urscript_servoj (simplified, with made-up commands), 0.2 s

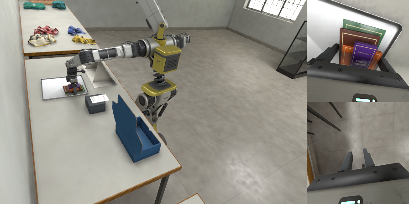R joints 73 65 -84 128 -122 78 -111, 415 -240 145, 37 -2 -93, -6 -100 0, 32. L joints 66 84 -98 85 -90 58 80, 341 530 16, 0 0 -100, -98 19 0, 110. Torso joints 427. Base. Camera -946 963 892, 57 -58 -58, -64 -76 14
right: servoj([1.2727, 1.1264, -1.4736, 2.2271, -2.1336, 1.3682, -1.9294])
right: rq_move(181)
left: servoj([1.1438, 1.4640, -1.7024, 1.4822, -1.5632, 1.0114, 1.3967])
left: rq_move(0)
set_torso([0.427])
set_base([0.000, 0.000, 0.0000])

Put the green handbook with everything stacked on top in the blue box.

right: servoj([1.2731, 1.1246, -1.4735, 2.2265, -2.1333, 1.3697, -1.9287])
left: servoj([1.1399, 1.4620, -1.7049, 1.4789, -1.5621, 1.0043, 1.3951])
